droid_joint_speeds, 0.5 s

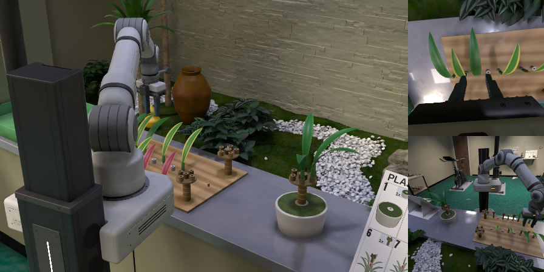R joints -26 64 57 0 59 37, 701 311 191, 0 0 -100, -19 -98 0, 39. Torso joints 484. Base. Camera -988 -831 999, 80 44 -41, 47 -88 -2

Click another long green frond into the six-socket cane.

[0.00, 0.11, -0.01, 0.00, -0.10, 0.00, 0.64, 0.000, 0.000, 0.000, 0.000]
